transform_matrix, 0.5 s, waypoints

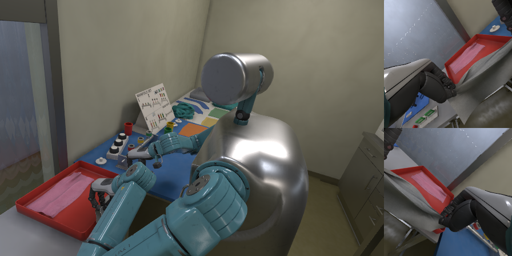R 402 -96 148, 17 0 -98, 98 1 17, 0, tips 16 30 124, 21 45 124, 3 44 124. L 399 100 147, 17 0 -99, -99 -1 -17, 0, tips 15 -31 124, 21 -45 124, 3 -45 124. Base. Camera 40 570 724, 20 -89 -41, -94 -30 17
right matrix: -0.008 0.985 0.174 0.402 1.000 0.008 -0.001 -0.096 -0.002 0.174 -0.985 0.148; gripper: 0.000; thumb: 0.016 0.030 0.124; index: 0.021 0.045 0.124; middle: 0.003 0.044 0.124
left matrix: 0.007 -0.985 0.171 0.399 -1.000 -0.007 0.000 0.100 0.002 -0.171 -0.985 0.147; gripper: 0.000; thumb: 0.015 -0.031 0.124; index: 0.021 -0.045 0.124; middle: 0.003 -0.045 0.124
base: 0.000 0.000 0.000

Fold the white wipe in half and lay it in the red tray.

right matrix: 0.001 0.986 0.168 0.405 1.000 -0.002 0.003 -0.101 0.003 0.168 -0.986 0.131; thumb: 0.018 0.060 0.111; index: 0.018 0.026 0.114; middle: 0.006 0.036 0.119
left matrix: -0.001 -0.986 0.164 0.402 -1.000 0.002 0.004 0.096 -0.004 -0.164 -0.986 0.130; thumb: 0.018 -0.063 0.111; index: 0.018 -0.026 0.113; middle: 0.006 -0.036 0.119
